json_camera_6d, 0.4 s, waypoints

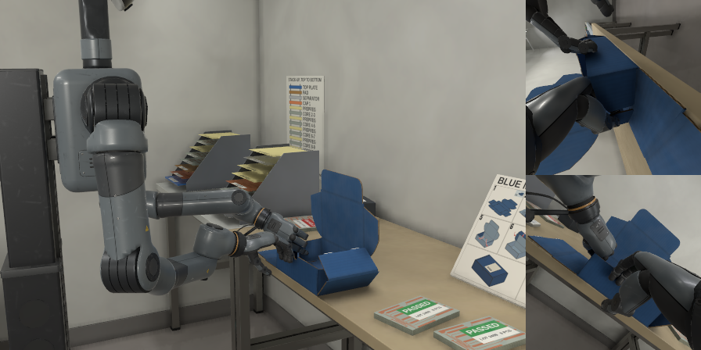R 32 236 1493, 49 76 43, 71 -63 32, 41, tips 17 18 124, 26 75 125, 6 76 125, -15 76 121. L 122 216 1620, 77 48 41, -40 -14 91, 0, tips 12 -36 124, 24 -47 124, 6 -45 63, -14 -43 56. Base. Camera 1344, -2 -98 -18
{"right": {"position": [0.032, 0.236, 1.493], "rotation": [-0.514, -0.146, 0.845, 0.705, -0.633, 0.320], "gripper": 0.041, "thumb": [0.017, 0.018, 0.124], "index": [0.026, 0.075, 0.125], "middle": [0.006, 0.076, 0.125], "ring": [-0.015, 0.076, 0.121]}, "left": {"position": [0.122, 0.216, 1.620], "rotation": [-0.496, 0.864, -0.088, -0.398, -0.137, 0.907], "gripper": 0.000, "thumb": [0.012, -0.036, 0.124], "index": [0.024, -0.047, 0.124], "middle": [0.006, -0.045, 0.063], "ring": [-0.014, -0.043, 0.056]}, "base": [0.000, 0.000, 0.000]}

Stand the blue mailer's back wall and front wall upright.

{"right": {"position": [0.039, 0.237, 1.498], "rotation": [-0.527, -0.149, 0.837, 0.703, -0.629, 0.331], "gripper": 0.042, "thumb": [0.017, 0.017, 0.124], "index": [0.026, 0.075, 0.125], "middle": [0.006, 0.079, 0.126], "ring": [-0.015, 0.075, 0.121]}, "left": {"position": [0.121, 0.221, 1.622], "rotation": [-0.519, 0.850, -0.095, -0.396, -0.141, 0.907], "gripper": 0.000, "thumb": [0.020, -0.064, 0.112], "index": [0.022, -0.025, 0.111], "middle": [0.006, -0.045, 0.063], "ring": [-0.013, -0.043, 0.056]}, "base": [0.000, 0.000, -0.001]}
